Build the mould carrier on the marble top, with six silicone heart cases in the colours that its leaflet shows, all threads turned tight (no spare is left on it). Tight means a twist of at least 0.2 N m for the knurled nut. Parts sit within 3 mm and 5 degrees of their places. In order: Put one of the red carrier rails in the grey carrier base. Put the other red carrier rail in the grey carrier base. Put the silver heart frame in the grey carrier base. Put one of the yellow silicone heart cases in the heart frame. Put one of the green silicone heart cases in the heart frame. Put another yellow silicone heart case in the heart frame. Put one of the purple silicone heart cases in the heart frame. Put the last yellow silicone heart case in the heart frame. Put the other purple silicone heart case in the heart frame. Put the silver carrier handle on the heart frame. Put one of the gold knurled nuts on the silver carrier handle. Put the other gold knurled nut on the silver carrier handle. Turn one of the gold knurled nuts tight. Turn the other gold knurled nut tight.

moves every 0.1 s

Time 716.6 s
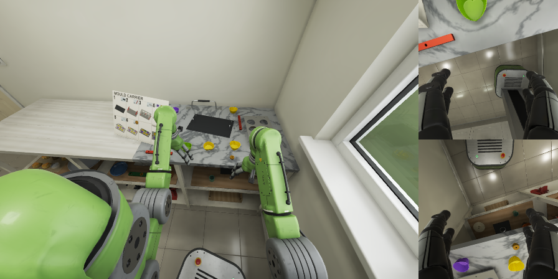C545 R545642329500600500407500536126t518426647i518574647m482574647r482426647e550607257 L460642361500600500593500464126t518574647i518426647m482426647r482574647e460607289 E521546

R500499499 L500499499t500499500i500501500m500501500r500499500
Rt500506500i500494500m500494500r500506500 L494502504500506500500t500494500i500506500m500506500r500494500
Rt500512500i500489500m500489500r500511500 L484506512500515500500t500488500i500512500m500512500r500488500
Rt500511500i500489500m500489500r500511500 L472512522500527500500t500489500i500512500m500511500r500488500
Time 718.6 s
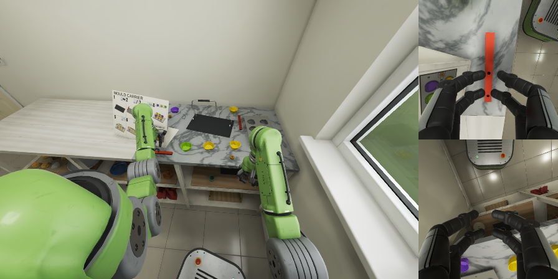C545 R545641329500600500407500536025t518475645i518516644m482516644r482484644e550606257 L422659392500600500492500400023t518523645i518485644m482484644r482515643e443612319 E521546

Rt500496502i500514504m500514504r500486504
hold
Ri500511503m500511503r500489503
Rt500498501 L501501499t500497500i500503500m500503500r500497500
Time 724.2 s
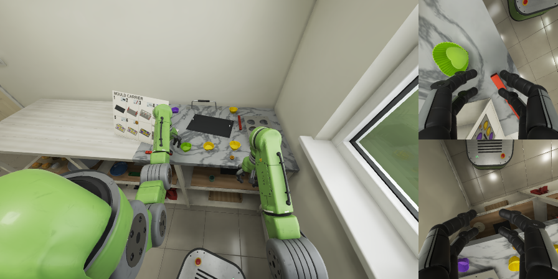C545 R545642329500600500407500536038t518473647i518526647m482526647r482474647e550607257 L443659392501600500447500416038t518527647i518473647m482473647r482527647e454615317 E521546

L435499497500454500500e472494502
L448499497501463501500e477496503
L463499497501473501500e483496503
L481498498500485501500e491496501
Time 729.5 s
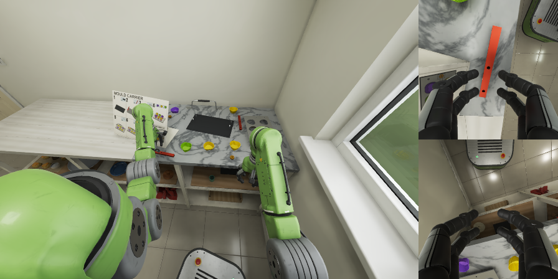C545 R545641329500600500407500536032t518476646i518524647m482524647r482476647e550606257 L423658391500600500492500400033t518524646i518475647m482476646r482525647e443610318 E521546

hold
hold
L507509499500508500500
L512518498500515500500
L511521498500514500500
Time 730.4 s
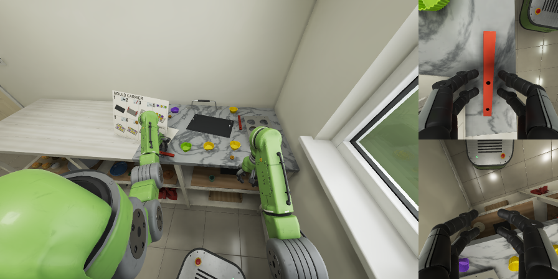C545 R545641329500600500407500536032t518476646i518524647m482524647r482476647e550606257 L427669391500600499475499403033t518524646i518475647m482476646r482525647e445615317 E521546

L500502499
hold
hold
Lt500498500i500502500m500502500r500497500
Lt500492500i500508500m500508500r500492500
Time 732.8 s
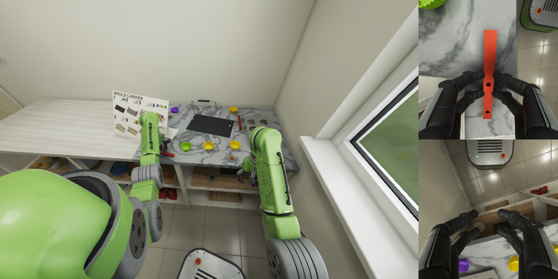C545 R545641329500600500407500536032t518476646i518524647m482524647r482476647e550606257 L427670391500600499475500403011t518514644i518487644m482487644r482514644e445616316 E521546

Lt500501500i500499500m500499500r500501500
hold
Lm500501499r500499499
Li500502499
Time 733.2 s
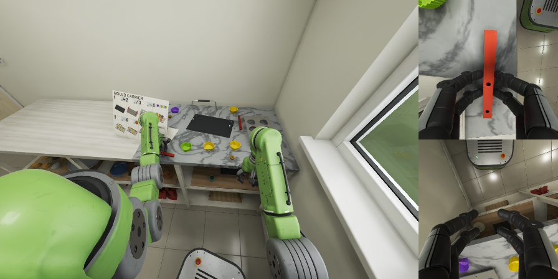C545 R545641329500600500407500536032t518476646i518524647m482524647r482476647e550606257 L426670391500600499475500403016t518516645i518484644m482484644r482516644e445616316 E521546

Lm500502499r500498499
Lt500501501i500500501m500500501r500500501
Lt500498500i500504500m500504500r500496500
hold
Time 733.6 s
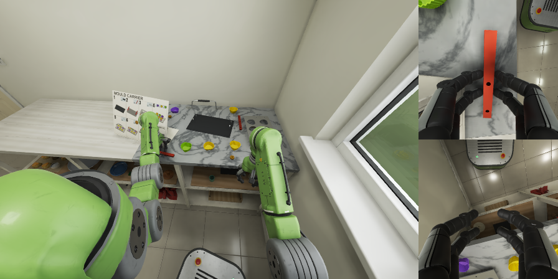C545 R545641329500600500407500536032t518476646i518524647m482524647r482476647e550606257 L426670391500600500475500403016t518517645i518485645m482485645r482516645e445616317 E521546

Li500505499m500505499r500495499
Lt500497500r500495499
hold
Lt500497499
L501498498e500503500
L501496499r500495498e500503500
L501494499i500505498
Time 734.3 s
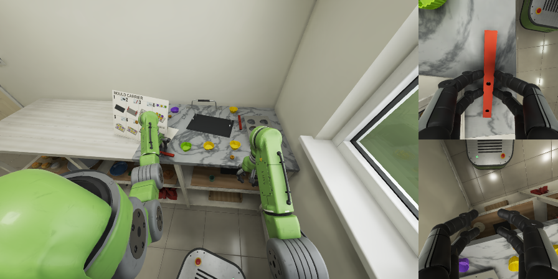C545 R545641329500600500407500536032t518476646i518524647m482524647r482476647e550606257 L427669391500600500475500403015t518516646i518485645m482485645r482516646e445616316 E521546

L500491499
L500493498
L501496498
hold
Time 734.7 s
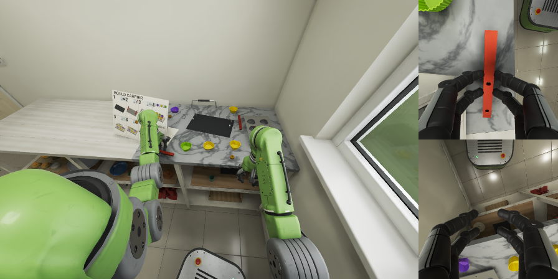C545 R545641329500600500407500536032t518476646i518524647m482524647r482476647e550606257 L427667391500600500475500403015t518516645i518485645m482485645r482515645e445615317 E521546

hold
L500498499
L500490499t500496499i500506498m500506498r500494498
L500477499
L508465498501503500500
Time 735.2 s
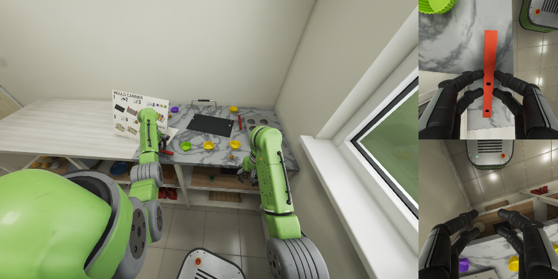C545 R545641329500600500407500536032t518476646i518524647m482524647r482476647e550606257 L427663391500600500475500403014t518516646i518486645m482485645r482515645e445613317 E521546

L521460497500507500500
L539468497500514500500m500506498
L555484497500522500500
L566498497499531500500
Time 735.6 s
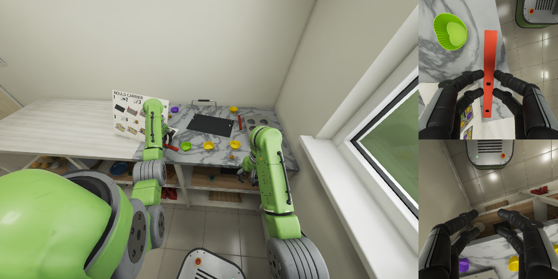C545 R546641329500600500407500536032t518476646i518524647m482524647r482476647e550606257 L440651390500600501458501409014t518516646i518486645m482485645r482515645e451609316 E521546

L569503499499540500500
L569504501500546500500
L569505501500549500500
L568504502500551500500
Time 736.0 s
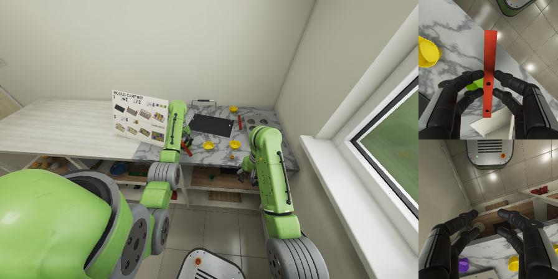C545 R545641329500600500407500536032t518476646i518524647m482524647r482476647e549606257 L468653390499600500413499451014t518516646i518486645m482485645r482515645e463611316 E521546

L568504502500551500500
L568504502500551499500
L567504502500550499500
L558503502500544500500
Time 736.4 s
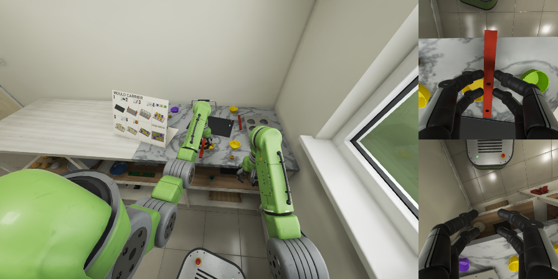C545 R545641329500600500407500536032t518476646i518524647m482524647r482476647e549606257 L495655392499600500402499521014t518516646i518486645m482485645r482515645e476612320 E521546

L545502501501534500500
L528500500501521499500
L512499499501510499500
hold
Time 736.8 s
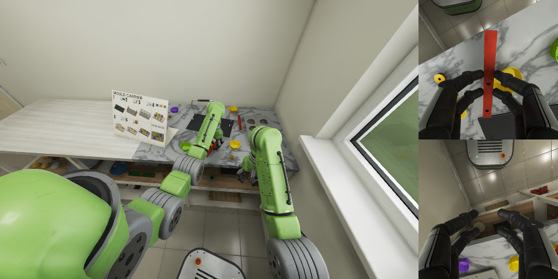C545 R545641329500600500407500536032t518476646i518524647m482524647r482476647e549606257 L508656392499600500415499552014t518516646i518486645m482485645r482515645e482610321 E521546

hold
hold
hold
hold
L499500499
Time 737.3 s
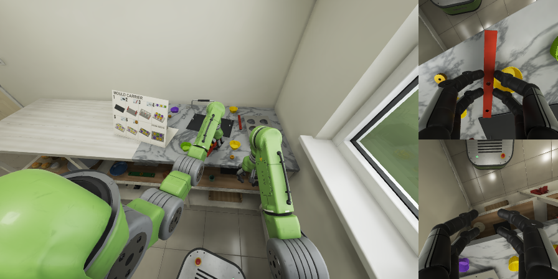C545 R545641329500600500407500536032t518476646i518524647m482524647r482476647e549606257 L509656392500600501415499553014t518516646i518486645m482485645r482515645e482611321 E521546

hold
hold
L500498498
hold
hold
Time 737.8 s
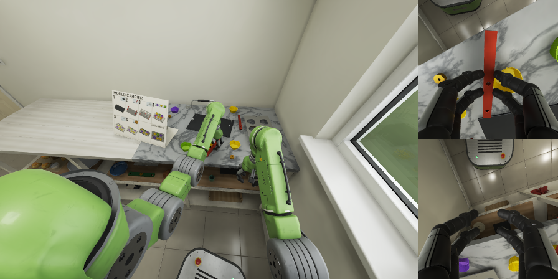C545 R545641329500600500407500536032t518476646i518524647m482524647r482476647e549606257 L508656392500600501415499553014t518516646i518486645m482485645r482515645e482611321 E521546

B504500502
B510501505
B519502509
B526503513
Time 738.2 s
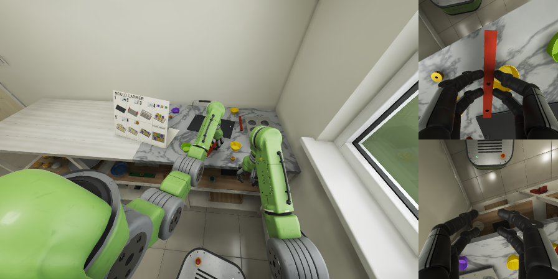C545 R545640330500600500407500536032t518476646i518524647m482524647r482476647e550606259 L509656393500600501415499553014t518516646i518486645m482485645r482515645e482611323 E521546

B534503517
B540504520
B545504522
B549505524
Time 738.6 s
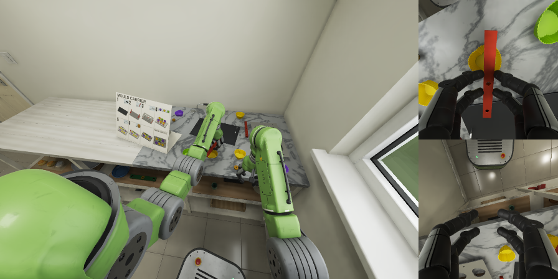C545 R545641329500600500407500536032t518476646i518524647m482524647r482476647e550606260 L508656393500600501415499553014t518516646i518486645m482485645r482515645e482611324 E521546

B552506526
B555506527
B557506528
B557506528
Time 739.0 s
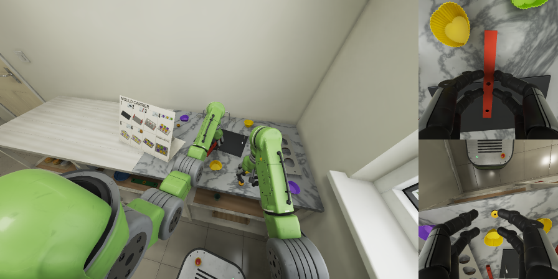C545 R545641329500600500407500536032t518476646i518524647m482524647r482476647e550606261 L508656393500600501415499553014t518516646i518486645m482485645r482515645e482611324 E521546

B555506527
B553506526
B550505525
B545505522
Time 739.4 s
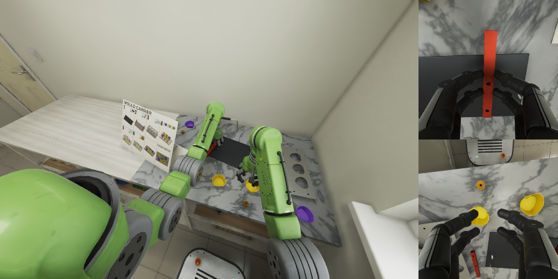C545 R545641329500600500407500536032t518476646i518524647m482524647r482476647e549606256 L508656392500600501415499553014t518516646i518486645m482485645r482515645e482611321 E521546

B539504519
B534504517
B526502514
B519502510
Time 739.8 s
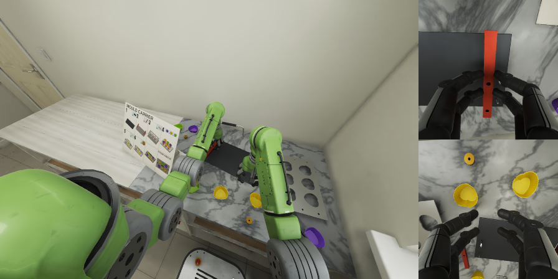C545 R545641328500600500407500536032t518476646i518524647m482524647r482476647e549605256 L508657392500600501415500553014t518516646i518486645m482485645r482515645e482611320 E521546

B511501505
hold
hold
hold
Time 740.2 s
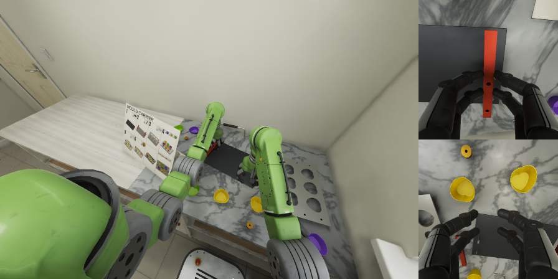C545 R545641328500600500407500536032t518476646i518524647m482524647r482476647e549605256 L508656392500600501415499553014t518516646i518486645m482485645r482515645e482611320 E521546

hold
hold
hold
hold
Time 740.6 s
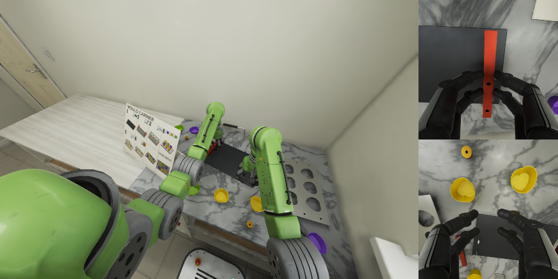C545 R545641329500600500407500536032t518476646i518524647m482524647r482476647e549606257 L508656392500600501415499553014t518516646i518486645m482485645r482515645e482611321 E521546

hold
hold
L491497496500499500500
L484497495500498500500
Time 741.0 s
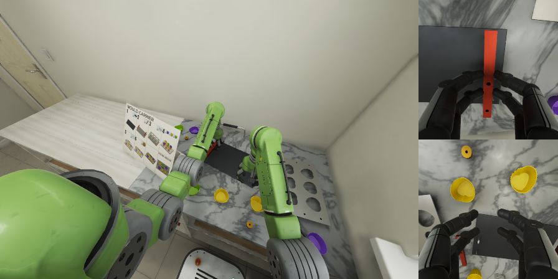C545 R545641329500600500407500536032t518476646i518524647m482524647r482476647e549606257 L507656392500600501415499553014t518516646i518486645m482485645r482515645e481611321 E521546

L486497496
hold
hold
L501499498499500500500
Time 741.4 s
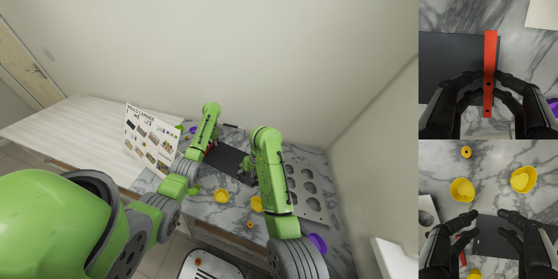C545 R545641329500600500407500536032t518476646i518524647m482524647r482476647e550606257 L504656391500600501414500551014t518516646i518486645m482485645r482515645e480612320 E521546

hold
L500499499
hold
hold
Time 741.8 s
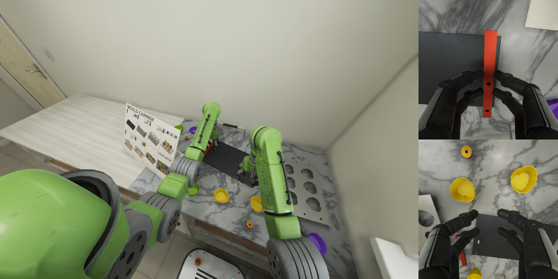C545 R545641329500600500407500536032t518476646i518524647m482524647r482476647e549606257 L504656391500600500414500551014t518516646i518486645m482485645r482515645e480612320 E521546

L503504506
L505508512500501500500
L505507509
L502503503
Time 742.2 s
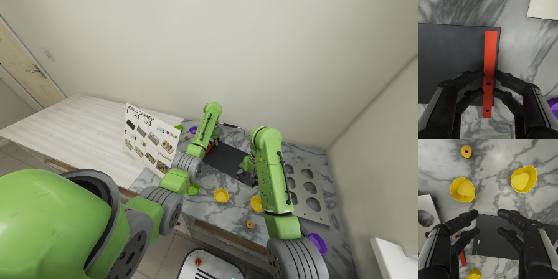C545 R545641329500600500407500536032t518476646i518524647m482524647r482476647e549606257 L505659395500600499415500552014t518516646i518486645m482485645r482515645e481610323 E521546

L501502499
L500505498501500500500
L500507498
L500508499
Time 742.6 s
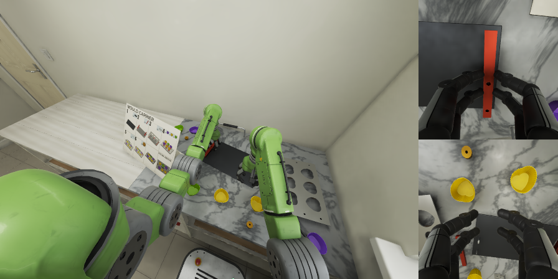C545 R545641329500600500407500536032t518476646i518524647m482524647r482476647e549606257 L505661395500600500415500552014t518516646i518486645m482485645r482515645e481611323 E521546

L500508499
L500508499
hold
hold
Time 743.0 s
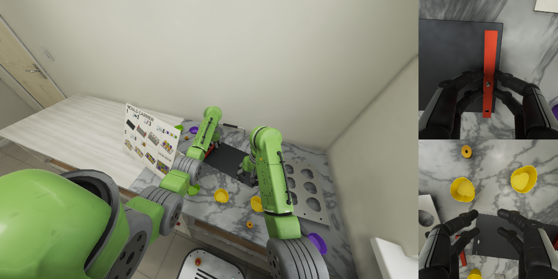C545 R545641329500600500407500536032t518476646i518524647m482524647r482476647e549606257 L505664395500600500415500552014t518516646i518486645m482485645r482515645e480612323 E521546

hold
L500499498
L500500498
L500505499
L500509499i500504499m500505498r500495498
